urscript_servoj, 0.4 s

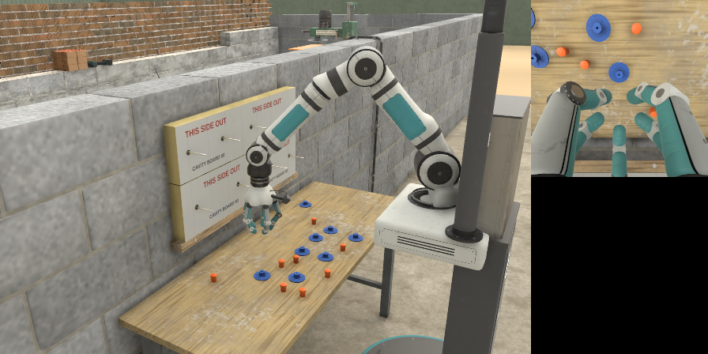R joints -21 31 105 0 44 -15, 551 188 189, 0 0 -100, 81 59 0, 41, tips 0 -29 146, 27 -9 146, 17 23 146, -17 23 147, -27 -9 147. Torso joints 576. Base. Camera -205 1345 882, 50 -79 -35, -85 -53 -2
servoj([-0.3634, 0.5395, 1.8341, 0.0018, 0.7638, -0.2664])
rq_move(189)
set_thumb([0.000, -0.029, 0.146])
set_index([0.027, -0.009, 0.146])
set_middle([0.017, 0.023, 0.146])
set_ring([-0.017, 0.023, 0.147])
set_little([-0.027, -0.009, 0.147])
set_torso([0.576])
set_base([0.000, 0.000, 0.0000])

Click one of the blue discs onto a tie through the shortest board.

servoj([-0.3636, 0.5300, 1.8339, 0.0016, 0.7729, -0.2661])
rq_move(188)
set_index([0.028, -0.009, 0.146])
set_torso([0.532])
